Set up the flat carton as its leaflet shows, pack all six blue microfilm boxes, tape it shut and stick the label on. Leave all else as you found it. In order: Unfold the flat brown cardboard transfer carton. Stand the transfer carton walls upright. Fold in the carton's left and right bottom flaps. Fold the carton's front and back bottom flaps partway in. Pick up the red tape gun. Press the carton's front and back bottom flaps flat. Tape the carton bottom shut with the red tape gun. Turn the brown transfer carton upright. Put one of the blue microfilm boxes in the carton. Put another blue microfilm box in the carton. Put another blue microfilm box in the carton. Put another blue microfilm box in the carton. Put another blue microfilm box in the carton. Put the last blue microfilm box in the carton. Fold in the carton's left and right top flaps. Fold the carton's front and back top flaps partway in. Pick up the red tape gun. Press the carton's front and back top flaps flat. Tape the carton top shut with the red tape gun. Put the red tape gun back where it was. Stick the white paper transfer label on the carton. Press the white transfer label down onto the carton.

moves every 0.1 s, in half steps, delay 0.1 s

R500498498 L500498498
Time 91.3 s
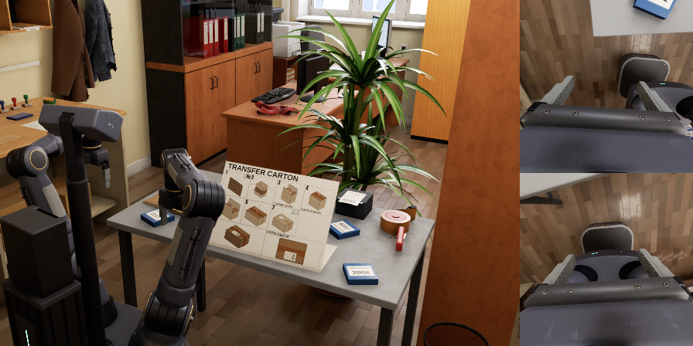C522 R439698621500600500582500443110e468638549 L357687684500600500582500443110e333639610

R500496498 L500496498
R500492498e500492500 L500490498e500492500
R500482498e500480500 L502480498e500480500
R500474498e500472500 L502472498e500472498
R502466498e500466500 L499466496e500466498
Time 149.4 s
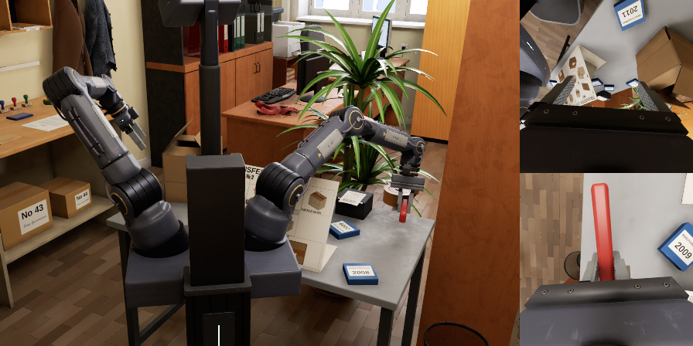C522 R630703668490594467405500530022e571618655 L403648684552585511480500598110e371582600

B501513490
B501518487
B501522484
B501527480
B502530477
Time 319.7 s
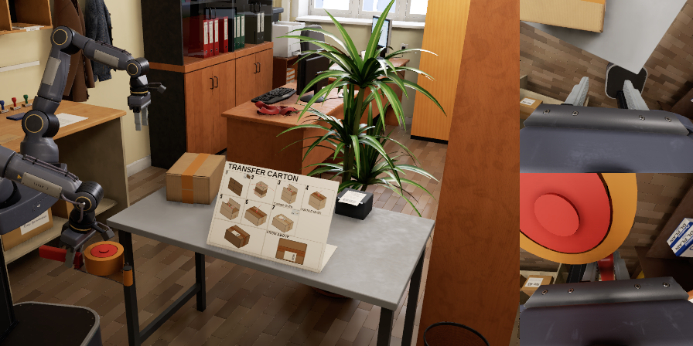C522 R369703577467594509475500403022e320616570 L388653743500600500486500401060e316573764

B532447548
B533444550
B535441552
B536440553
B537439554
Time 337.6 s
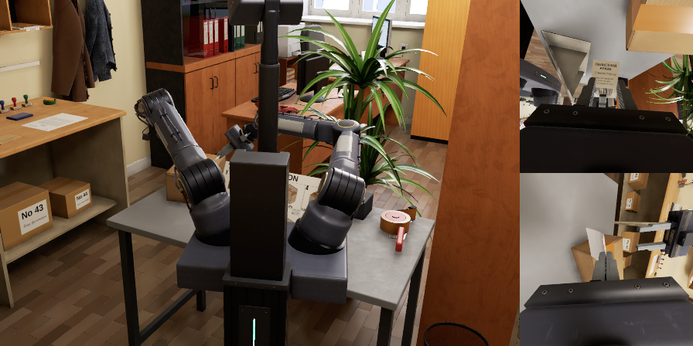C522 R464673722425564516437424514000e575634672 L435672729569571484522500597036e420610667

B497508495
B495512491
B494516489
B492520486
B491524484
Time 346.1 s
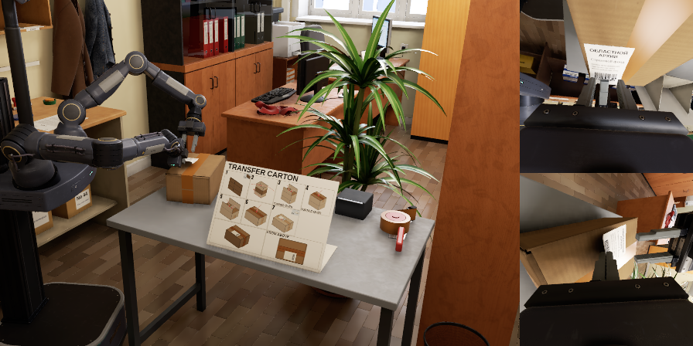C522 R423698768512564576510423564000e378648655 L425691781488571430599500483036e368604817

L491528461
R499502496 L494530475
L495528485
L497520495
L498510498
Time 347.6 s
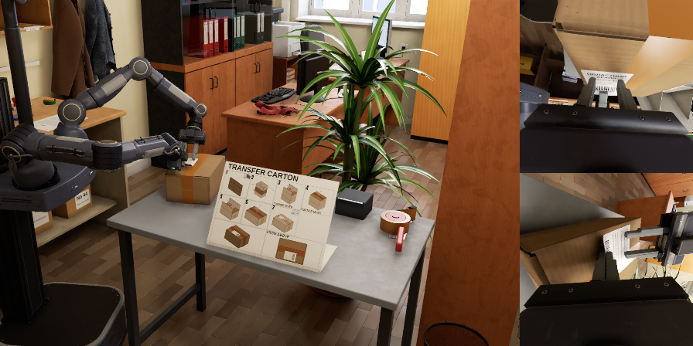C522 R423699767512564576510423563000e378649655 L426700784488570430599500483036e371610819

L500502516
R499500494 L497490505
R498506490e499506496 L498480500
L496472484
R497504495 L493472469
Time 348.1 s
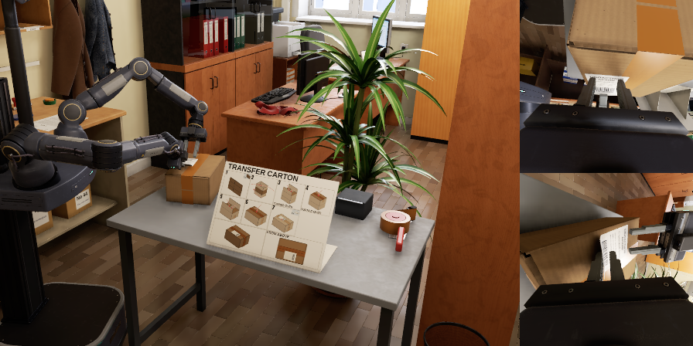C522 R423699768512564576510423563011e378649655 L427698789488570430599500484036e370610820

L490476455
R496502491 L488484445
R495492479 L489492441
R492480467 L488500437
R492462455 L489504441
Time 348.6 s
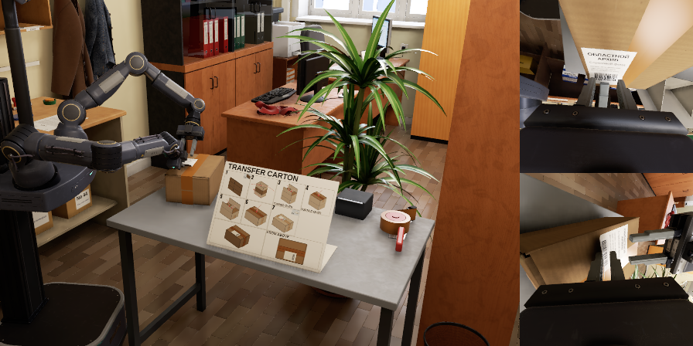C522 R422698766512564576510423564012e377649653 L425693777488571430599500483036e369604816

R488452447 L489506449
R486446440 L492516467
R487440433 L496524482
R487440433 L496526493
R489448441 L497520497
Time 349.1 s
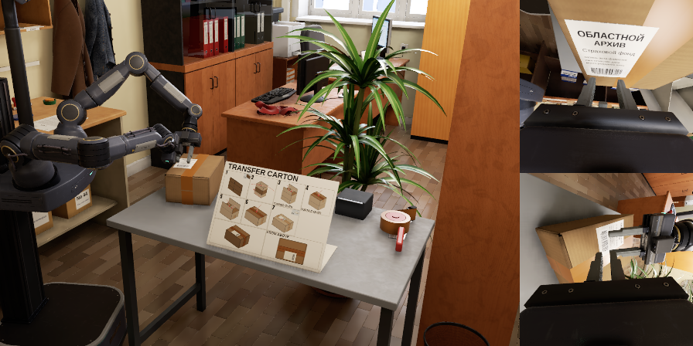C522 R420685750513565575510424564012e371641640 L423697765488571430599500483036e371604813

R492458455 L498512498
R493472471
R495488487
L498500500
L499488504
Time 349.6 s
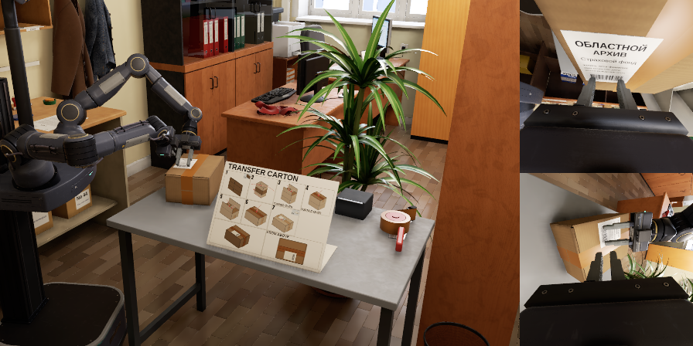C522 R418676740512565575510424564012e365637632 L423700765488571430599500483036e372605813

L500472510
R498498498 L501452524
L503440538
L505444542
L506454536
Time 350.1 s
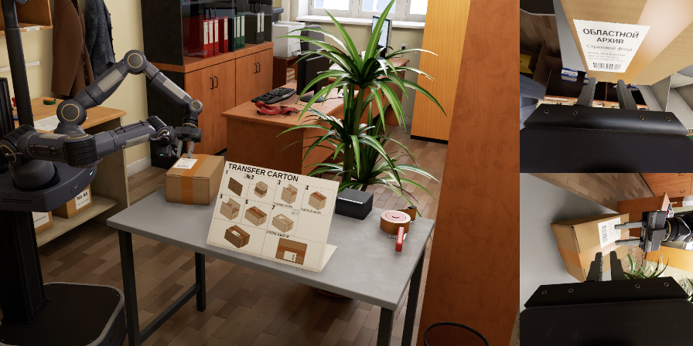C522 R418676740512565575510424564012e365637632 L423691770488571430599500483036e368601814

L502474520
hold
L498498500
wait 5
L498500500
hold
hold
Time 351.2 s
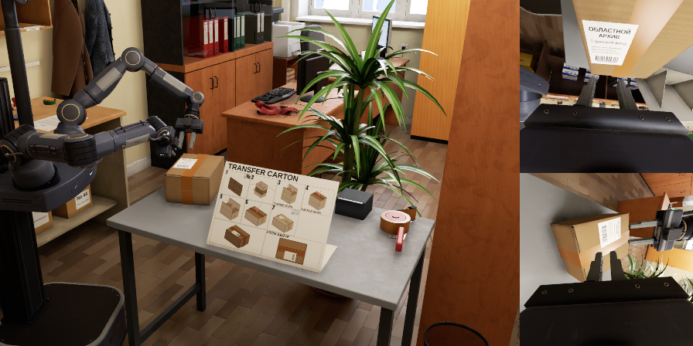C522 R418676740512565575510424564012e365637632 L424685775488571430599500483036e366599815

hold
R495490487502500500540e493506489 L500486510498500492534
R493480471502500500540e485504479 L503472522498500484500
R491476461500500500540e480496476 L508456535497500476500
R490474457500500500540e478496474 L512444544495500470500
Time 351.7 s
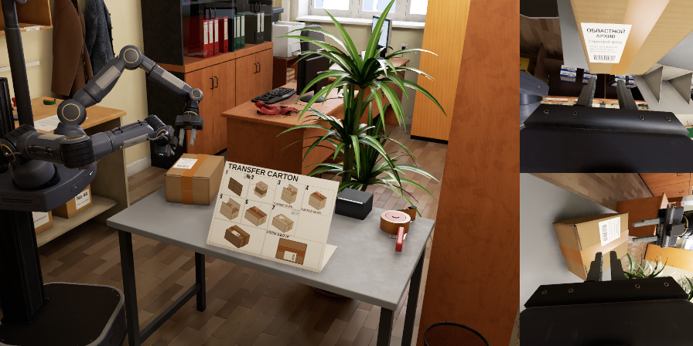C522 R418674737512564576510423563012e363637629 L425682778492571430598494483036e363597816

R490472455500500500540e475496473 L512440553495500468500
R490472455500500500537e476494475 L511442549495500468500
R491474459e479496478 L509450539494500475500
R492478467 L506464527496500482500
R496488482 L503482512498500490500
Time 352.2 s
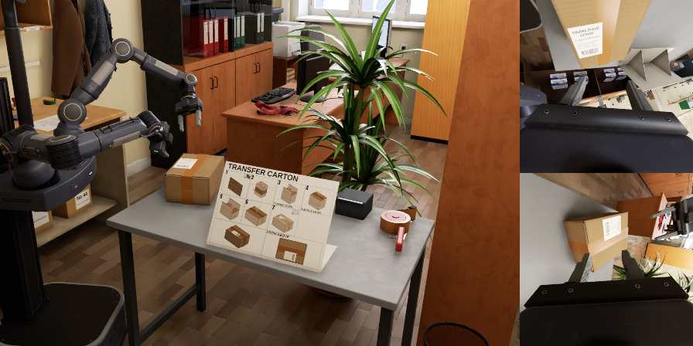C522 R415666724512564576510423563054e356635622 L429666791512566426593465484070e353591822

L501494504
hold
hold
R498498498
hold
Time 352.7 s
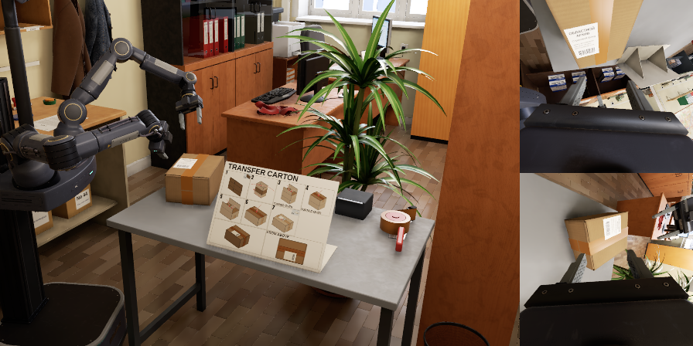C522 R415666723512564576510423563070e355635621 L429665792514566426592463485070e352591823

hold
hold
hold
hold
hold
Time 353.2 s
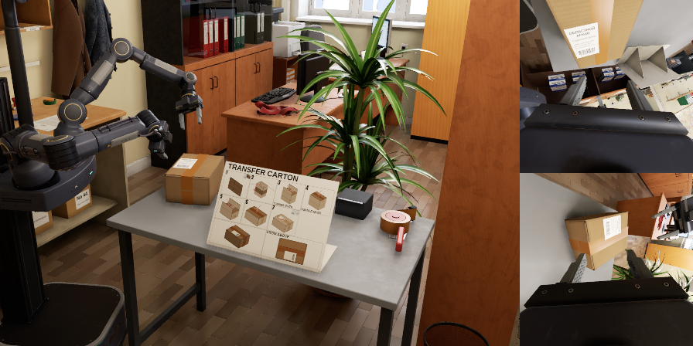C522 R415665723512564576510423563070e355635621 L429665792514566426592463485070e352591823

done
